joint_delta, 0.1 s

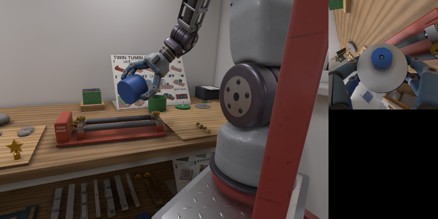R joints 32 12 131 62 52 80, 729 -65 161, 43 55 -71, -78 -17 -60, 81, tips 18 -50 147, 18 47 147, -18 47 147, -18 -49 147. Torso joints 382. Base. Camera 205 420 290, 60 -75 -28, -78 -63 3

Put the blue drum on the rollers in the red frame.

R447492506518491786485t500512500i500476497m500477498r500526497
